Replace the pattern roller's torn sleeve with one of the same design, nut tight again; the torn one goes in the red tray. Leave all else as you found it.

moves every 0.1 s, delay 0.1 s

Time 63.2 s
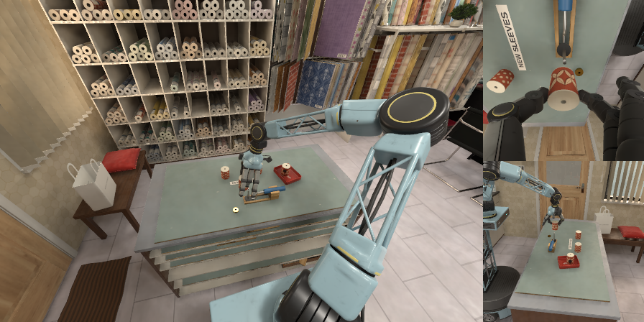C540 R504664413471595492516497401046t500464676i530599675m500533678r470599675e601549348

R503501500
R505502500
R506502500
R505502500
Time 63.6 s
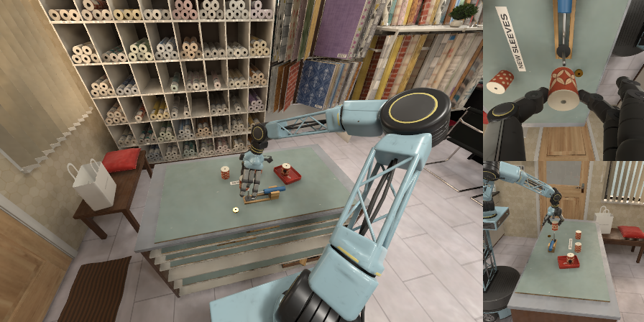C540 R505665413471595492516497401046t500464675i530599675m500533678r470599675e602549347

R505503500
R505503500
R506502500
R505502500
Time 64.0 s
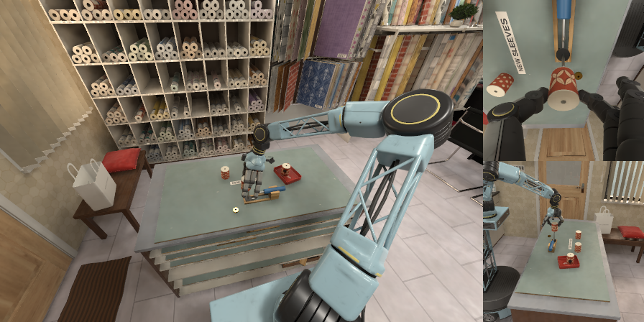C540 R507666413471595492516497401046t500464676i530599675m500533678r470599675e603550347

R505502500
R505503500
R505503500
R503504500
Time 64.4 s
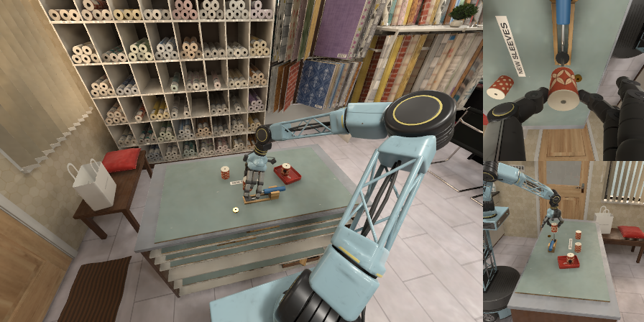C540 R509667413471595492516497401046t500464676i530599675m500533678r470599675e605550346

R501504500
R500504500
R500504500
R500504500
